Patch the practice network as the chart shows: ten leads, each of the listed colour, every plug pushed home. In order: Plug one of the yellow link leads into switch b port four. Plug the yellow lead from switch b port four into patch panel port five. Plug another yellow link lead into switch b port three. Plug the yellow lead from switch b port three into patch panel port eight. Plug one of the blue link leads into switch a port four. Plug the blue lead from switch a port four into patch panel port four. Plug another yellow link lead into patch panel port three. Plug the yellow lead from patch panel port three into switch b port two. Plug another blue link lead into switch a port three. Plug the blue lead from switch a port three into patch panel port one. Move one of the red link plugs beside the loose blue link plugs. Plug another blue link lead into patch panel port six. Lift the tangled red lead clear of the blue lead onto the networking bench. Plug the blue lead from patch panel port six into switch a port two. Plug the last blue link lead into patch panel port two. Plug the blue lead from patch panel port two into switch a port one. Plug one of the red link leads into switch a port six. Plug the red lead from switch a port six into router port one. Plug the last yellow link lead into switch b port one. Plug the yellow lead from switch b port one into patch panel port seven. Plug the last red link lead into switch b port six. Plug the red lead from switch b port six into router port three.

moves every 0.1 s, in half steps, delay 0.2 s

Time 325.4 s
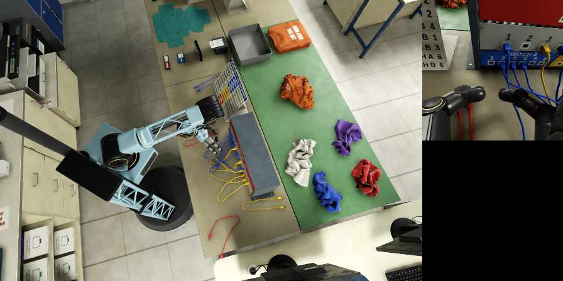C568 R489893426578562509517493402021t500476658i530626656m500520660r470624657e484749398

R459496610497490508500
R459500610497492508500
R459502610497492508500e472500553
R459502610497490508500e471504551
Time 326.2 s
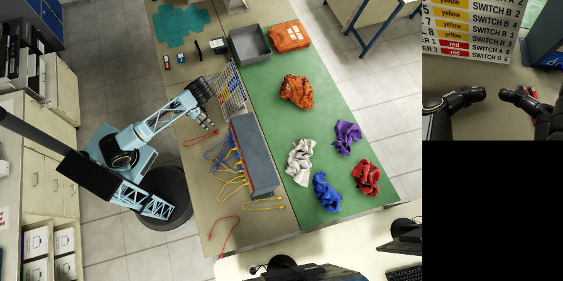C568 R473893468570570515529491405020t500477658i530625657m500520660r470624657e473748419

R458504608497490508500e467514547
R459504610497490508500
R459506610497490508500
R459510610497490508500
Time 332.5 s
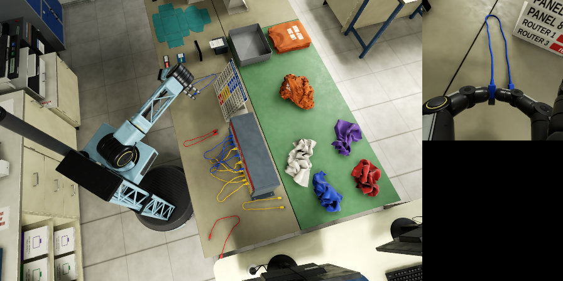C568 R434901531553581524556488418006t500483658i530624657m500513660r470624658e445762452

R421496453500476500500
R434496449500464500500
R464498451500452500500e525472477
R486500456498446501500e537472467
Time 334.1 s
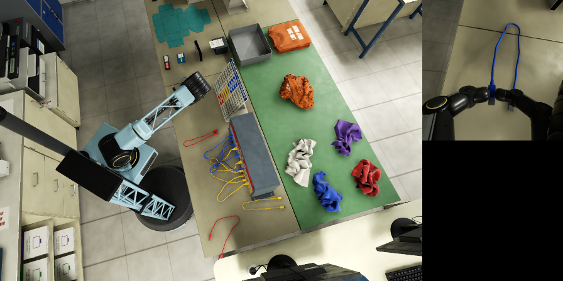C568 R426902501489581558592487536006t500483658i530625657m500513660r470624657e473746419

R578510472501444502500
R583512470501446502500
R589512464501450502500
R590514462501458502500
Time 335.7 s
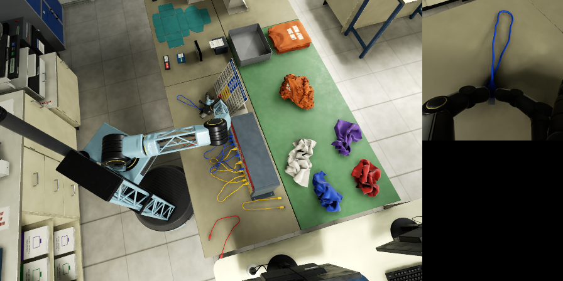C568 R466909482452581534543487589006t500483658i530625657m500513660r470624657e493774375

R476490458500518500500
R466488443500524500500
R464494437500528500500
R459504437500528500500
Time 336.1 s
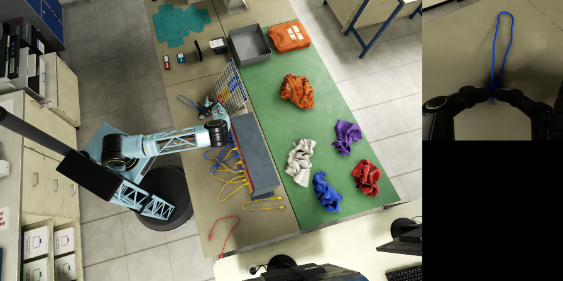C568 R462907475457581539552487584006t500483658i530625657m500513660r470624657e494768369

R460512439500528500500
R465516446500526500500
R471520452498522501500
R480524467498514501500
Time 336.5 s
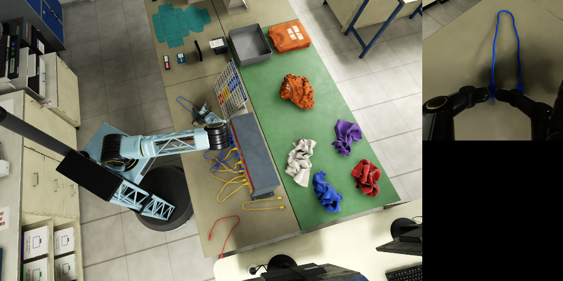C568 R454909464466581547568487572006t500483658i530625657m500513660r470625657e494761363

R488524484500506500500
R495516494500502500500
hold
hold
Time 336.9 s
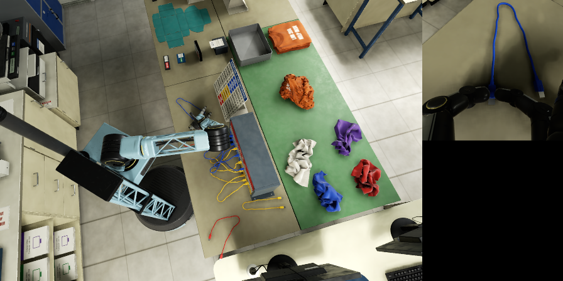C568 R451913459469581550573487567007t500483657i530625657m500513660r470625657e494763362

hold
Rt500503498m500494497r500502498
Rt500501500i500501500m500499500r500501500
Rt500499500m500501500
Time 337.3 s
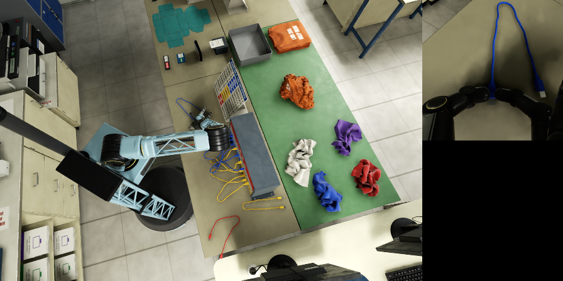C568 R451913459469581549573488567007t500483657i530625657m500513660r470625657e494763362

hold
Rt500498500m500501500r500499501
Rt500498500i500499501m500502500r500497503
Rt500495500i500499501m500506500r500498503
Ri500500501m500507500r500501499
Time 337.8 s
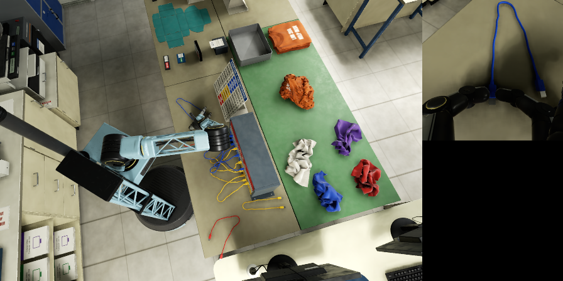C568 R451914459469581549573488567009t500482657i530625657m500515660r470624657e494763362

Rm500504500
hold
Rr500504497
Ri500501499
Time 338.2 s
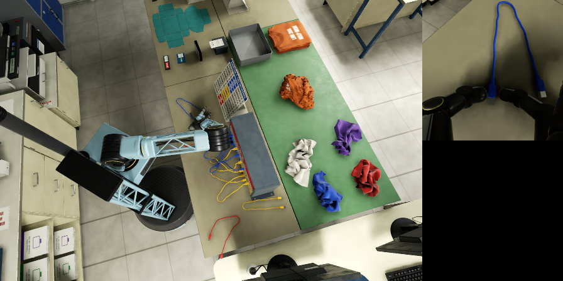C568 R451914459469581549573488567019t500478657i530625657m500521660r470622660e494763362

R498498501t500499501i500501499r500503497
hold
R500496500
R502496499i500502498
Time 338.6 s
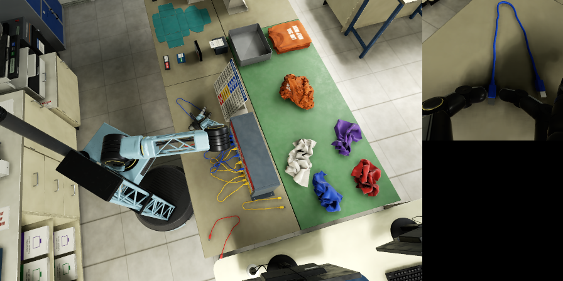C568 R451913459469581549573488567020t500477658i530623658m500521660r470625657e494763363

R500486500500502500500
R500470500
R499460503500514500500
R498462505501534502500
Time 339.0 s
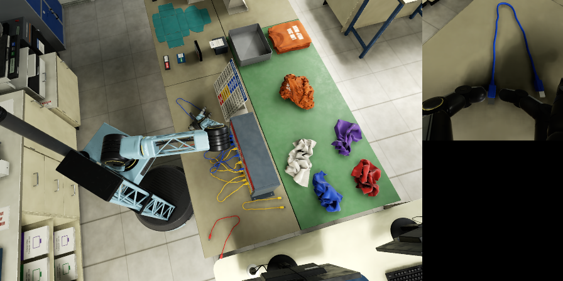C568 R451912459469581549574488567020t500477658i530623659m500521660r470625657e494760362

R496476506503552501500
R496488506503560501500
R495496504504564500500
R496500506504566500500i500503497
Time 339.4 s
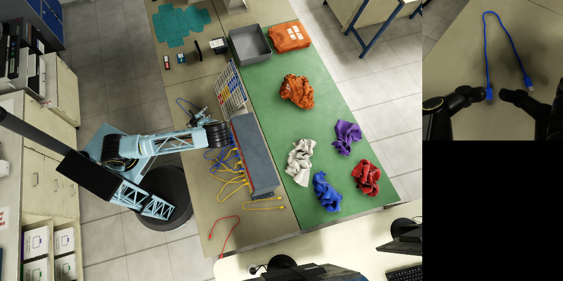C568 R451905460482580557588488545020t500477658i530623659m500521660r470625657e493753365

R496500506504568498500
R494500507504568498500
R493500508503566496500
R494500507503566496500
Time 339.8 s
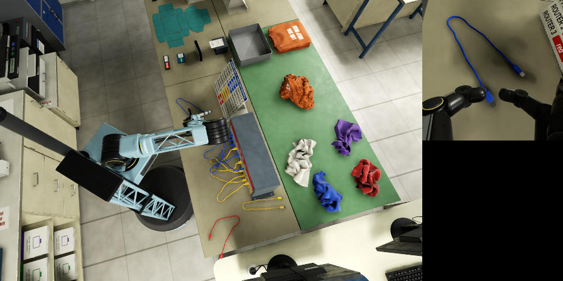C568 R451904462506579561599488506020t500477658i530622659m500521660r470625657e493757369

R495500509503568496500
R495502509503568496500
R493500508500566496500
R493500508500566496500e482592551
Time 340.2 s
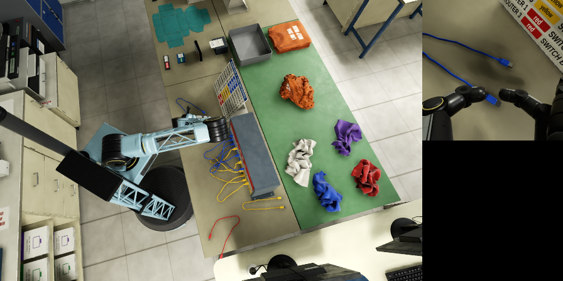C568 R451904463537577552588488455020t500477658i530622659m500521660r470625657e492773379

R494500510502568495500
R494502510502568495500
R494500510499568494500
R493500512499568494500
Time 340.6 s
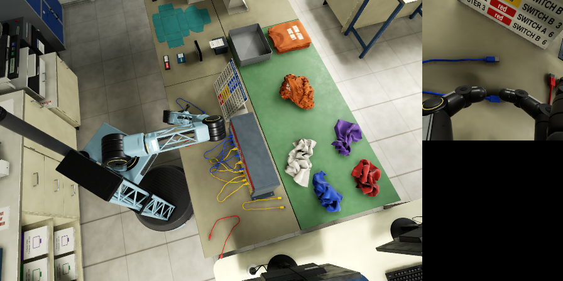C568 R451904464556576533563487424020t500477658i530622659m500521660r470625657e490786386

R494500512499568494500e462568560
R495502509499566494500e461524581
R496500511497566495500e460482598
R495500513497566495500e459464601
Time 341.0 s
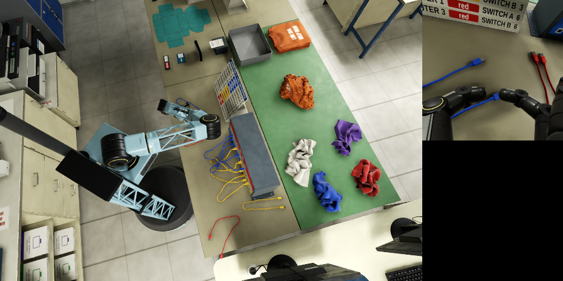C568 R450904465567574500515487402020t500477658i530622659m500521660r470625657e482802400

R495498513498568496500e461456591
R494498512496568497500e460452585
R494498512496568497500e460448579
R494500512496568497500e462446569
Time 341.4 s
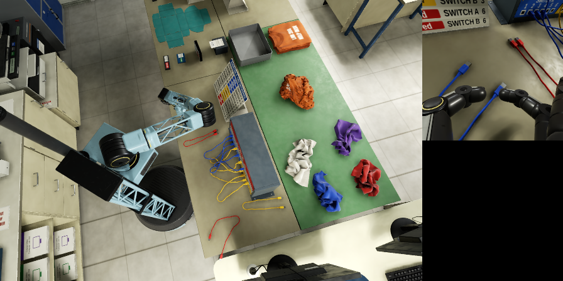C568 R449904466562572469469486406020t500477658i530622659m500521660r470625657e474794419

R497498512497562499500e467450556
R499498512498554501500e473464541
R499498507498538501500e484484523
R500500504500520500500
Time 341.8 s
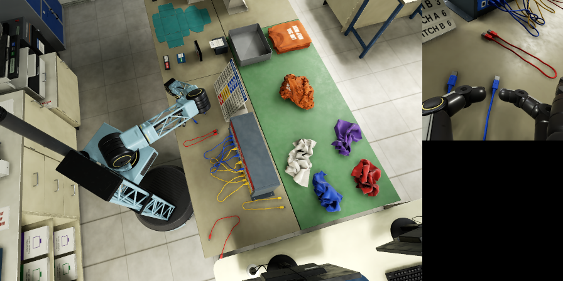C568 R447903468544570444431486429020t500477658i530622659m500521660r470625657e467784431

hold
hold
hold
hold
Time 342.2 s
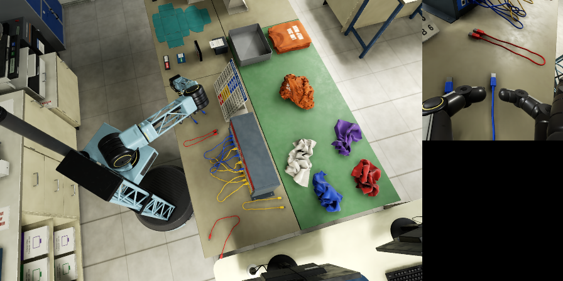C568 R447903468536570438423486438020t500477658i530622659m500521660r470625657e466784432

R501516484500498500500
R503534470500496500500
R504544467500496500500
R504542476500496500500
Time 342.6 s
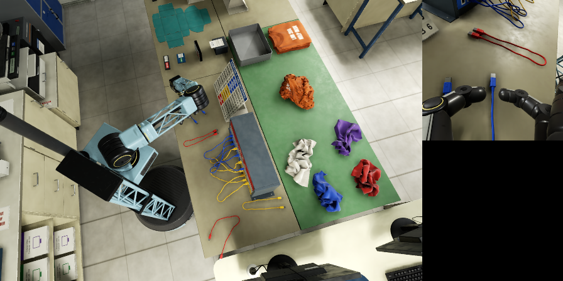C568 R447906465537570439423486437020t500477658i530622659m500521660r470625657e467786431

R504536485
R501526493
R501514497
hold
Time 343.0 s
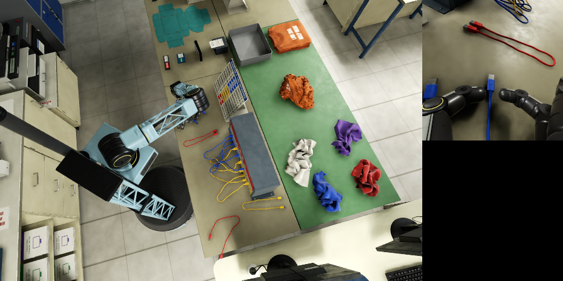C568 R448914462538569439424486436020t500477658i530622659m500521660r470625657e466790430

hold
Rt500501500i500503498m500499500
R500502500t500504501m500495501
hold
Rt500504501m500495500
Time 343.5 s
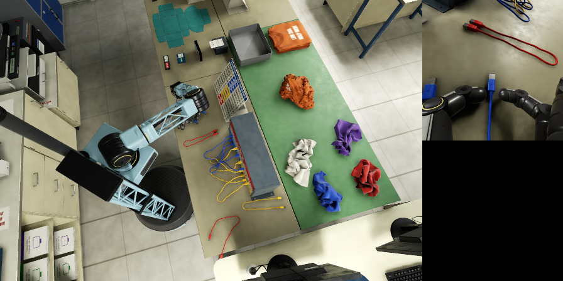C568 R448914462539570439424486436019t500478657i530623658m500520660r470625657e466790430

Rt500503500m500494499
Rt500503500m500494499
Rt500503500m500495500
R498498501t500499500m500499500
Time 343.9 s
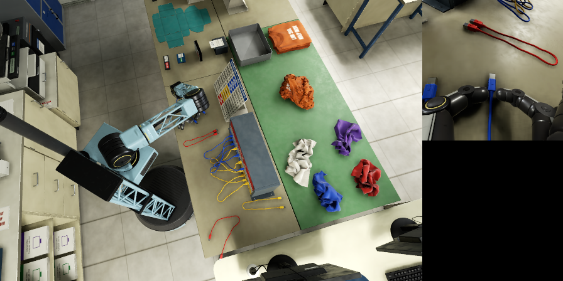C568 R448914462538570439424486436008t500482658i530625657m500513660r470625657e466790430

R495484504t500505497i500497503m500490494r500496503
R493466508t500511493i500493506m500481487r500493506e506482495
R485448516t500512492i500493506m500481487r500493506
R481444520t500509494i500492506m500486491r500492506
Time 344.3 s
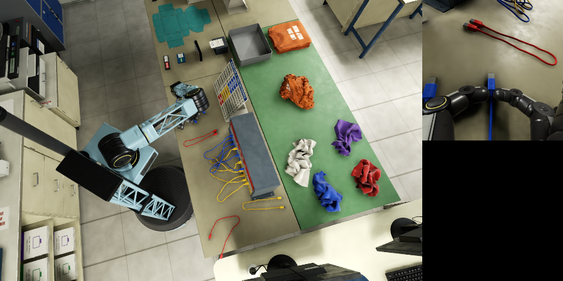C568 R448913462538570439424486436006t500482658i530624657m500512660r470624657e466789430

R486460518t500507495i500492506m500489494r500492506
Rt500508495i500492506m500488493r500492506
R500498500i500492505r500492505
Rt500507495i500492505m500489493r500492505
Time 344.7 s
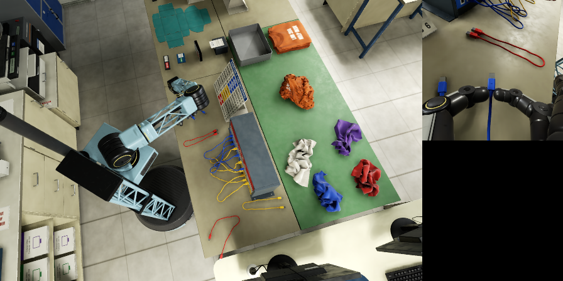C568 R445903466538570439425486436006t500482658i530614666m500512660r470613666e466783431

Ri500492505m500489494r500492505
R500500500i500510493r500511493
Ri500515490r500515490
Ri500515489r500514490
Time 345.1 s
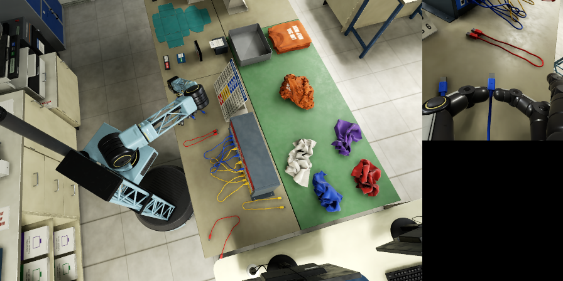C568 R445903466538570439424486436006t500482658i530605672m500512660r470605672e466783431

Ri500512490r500508493
Ri500505495r500507494
Rr500506494
Ri500506495
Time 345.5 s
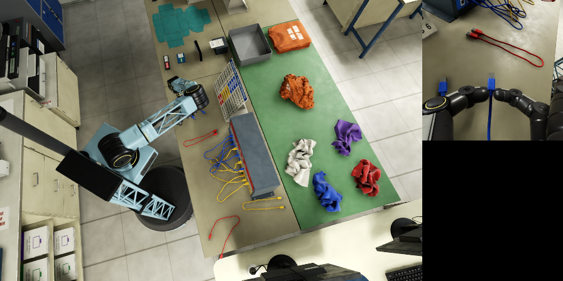C568 R445903466538570439424486436006t500482658i530620661m500512660r470621660e466783431

hold
hold
hold
R500498500
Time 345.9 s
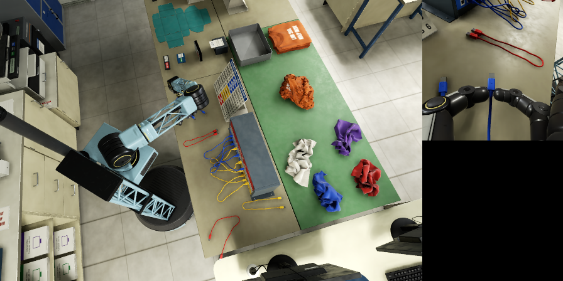C568 R445903466538570439424486436006t500482658i530623658m500512660r470621660e466783431

R500490500e503490496
R500476500e501478497
R500462500e499460498
R500450500e500450500
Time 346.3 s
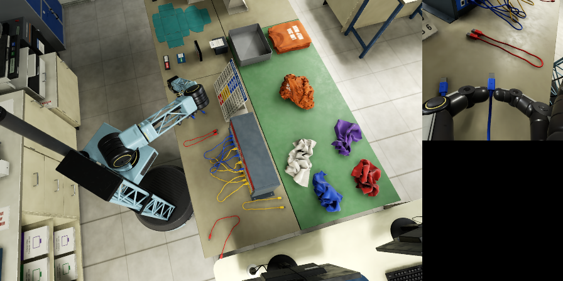C568 R445902466538570439424486436006t500482658i530624657m500512660r470621660e466783431

R500444500e502444499
R500448500e503450496
R500452500e501454497
R499454498e500454500
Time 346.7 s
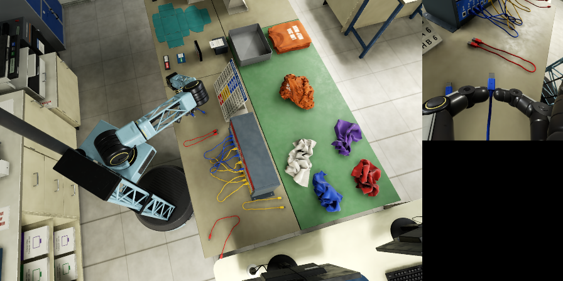C568 R445891466538570439425486436006t500482658i530624657m500512660r470621660e467773431

R500454500e500454500
R500454500e500456500
R500456500e500456500
R500460500e500458500
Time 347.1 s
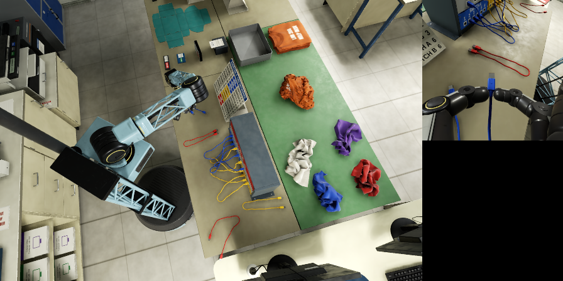C568 R445882466538570439425486436006t500482658i530624657m500512660r470621660e467764431

R500472500e498468501
hold
hold
hold
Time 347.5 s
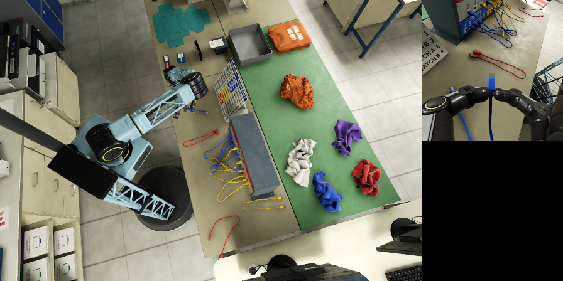C568 R445875466538570439424486436006t500482658i530624657m500512660r470621660e466755431

R500496500
hold
hold
R500500500
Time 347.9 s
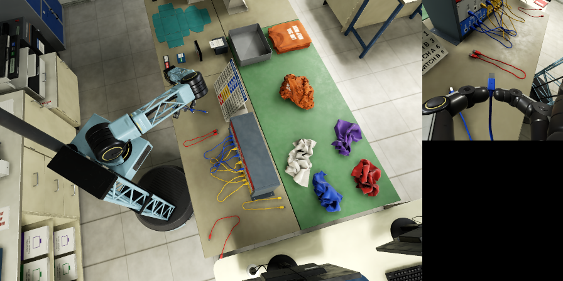C568 R445875466538570439424486436006t500482658i530624657m500512660r470621660e466755431

hold
R501500497500498500500
R511496481502490499500
R521494461502478499500
R533490444504468500500
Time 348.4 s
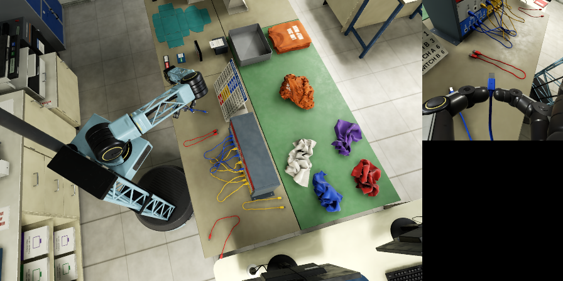C568 R445875466539570440425486435006t500482658i530624657m500512660r470621660e467754431

R537490434504464500500
R541490432504462500500e532454456
R540490430504460498500e534454451
R542490429504460498500
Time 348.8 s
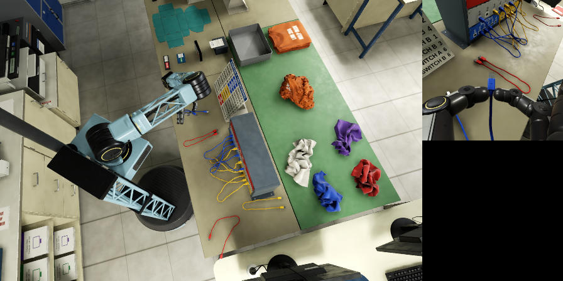C568 R452873454552571452442488420006t500482658i530625657m500512660r470621660e473745423

R542490429504460500500
R542492429504462500500
R544488429504462500500e527454441
R550490423504462500500e529454431
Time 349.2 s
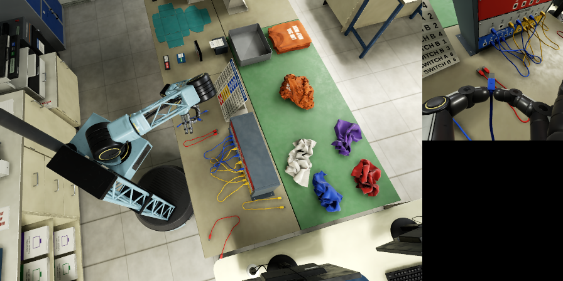C568 R461872440564571471467491406006t500482658i530625657m500512660r470621660e479735413

R558492417503462501500e530454422
R567502413503466501500
R571516411503470501500
R574526412504472500500
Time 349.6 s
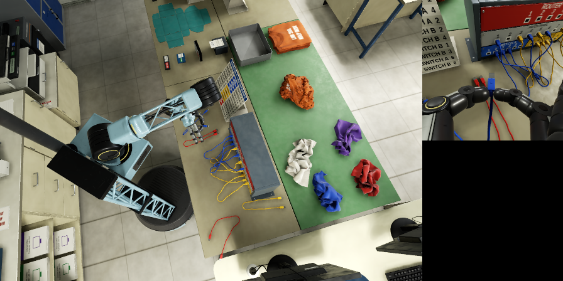C568 R470870427569572488490493401006t500482658i530625657m500512660r470621660e484728402

R574532414504474500500
R572544418503476501500
R572552428502478499500
R579554456502484499500
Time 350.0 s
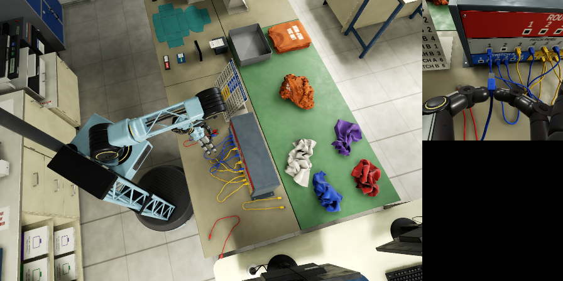C568 R487876408569572506513495401006t500482658i530625657m500512660r470621660e490725381

R586548486503490501500
R579534507
R561518513
R534506511500500500500
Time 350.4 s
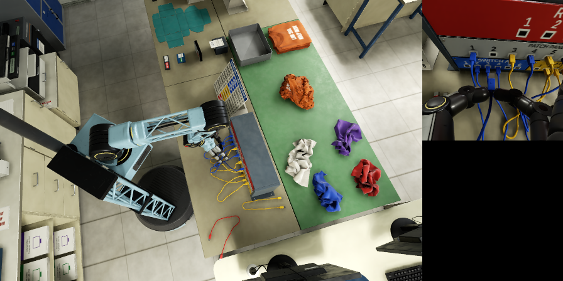C568 R502885400569572513523496403006t500482658i530625657m500512660r470621660e492728373

hold
hold
hold
hold
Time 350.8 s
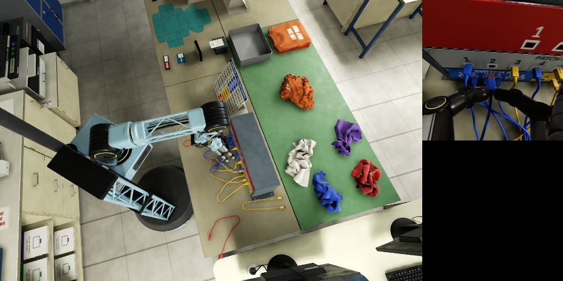C568 R510887402568572514523497403006t500482658i530625657m500512660r470621660e493728372

hold
hold
hold
hold
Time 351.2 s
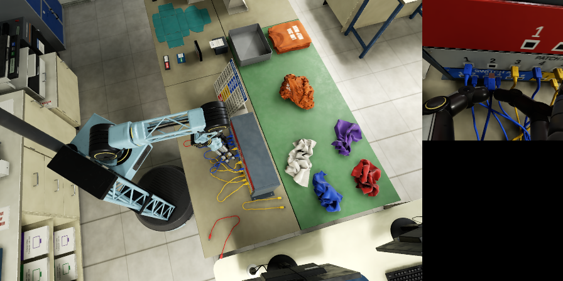C568 R510887402568572514523497403006t500482658i530625657m500512660r470621660e493728372

hold
R512500501498500501500
R523500502
R520500504498500501500
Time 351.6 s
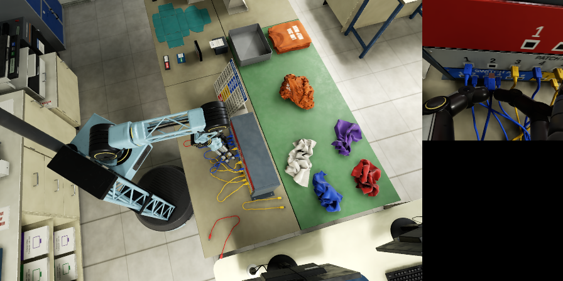C568 R511888402568572514523496403006t500482658i530625657m500512660r470621660e493728373

hold
R500498500
hold
hold
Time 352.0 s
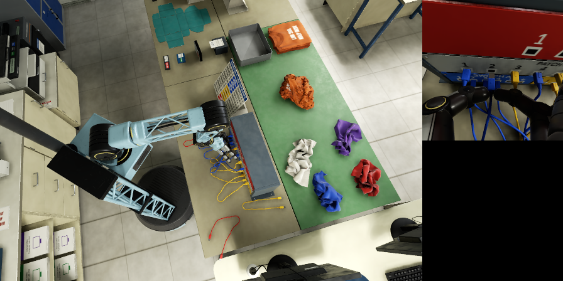C568 R513888402568572513523496403006t500482658i530625657m500512660r470621660e492727373

hold
R501500502
R504500503
R506500504502500499500
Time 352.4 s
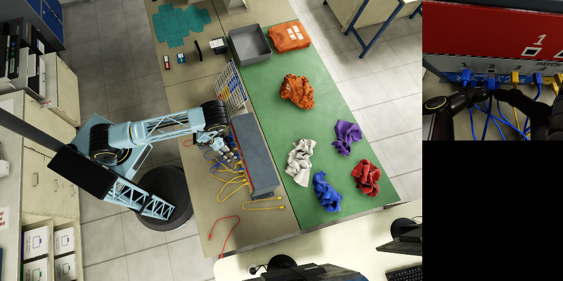C568 R513887402568572513523496403006t500482658i530625657m500512660r470621660e492727373

R508500503
R507500501
R507500501499500498500
hold
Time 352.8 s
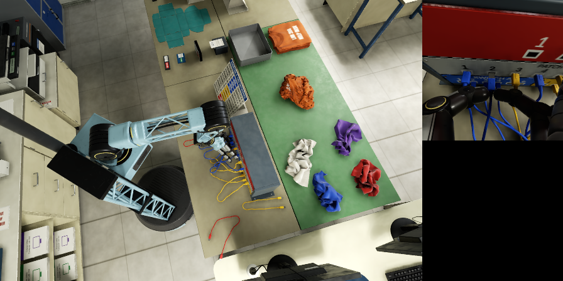C568 R515888403568572514523496403006t500482658i530625657m500512660r470621660e492727373

hold
hold
R504500500501500497500
R508500503
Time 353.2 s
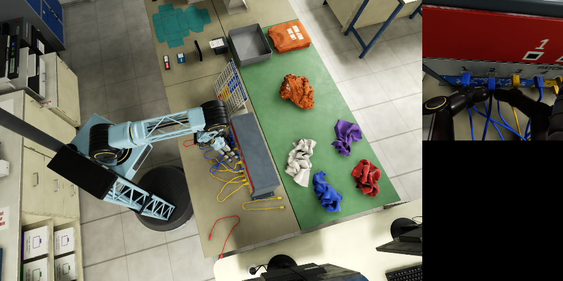C568 R515888403569572513523496403006t500482658i530625657m500512660r470621660e492728373

R510500502502500495500
R512502503501500493500
R512504503501500493500
R511504504501500493500
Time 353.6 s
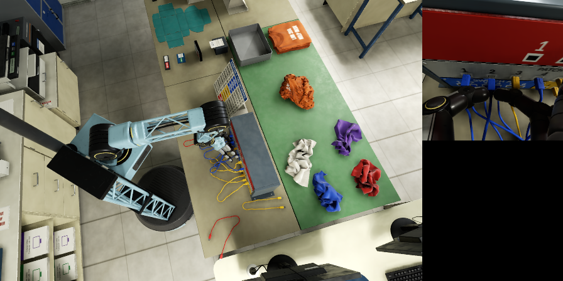C568 R516887403570570514523496403006t500482658i530625657m500512660r470621660e492728373

R511502504
hold
Ri500503497
hold
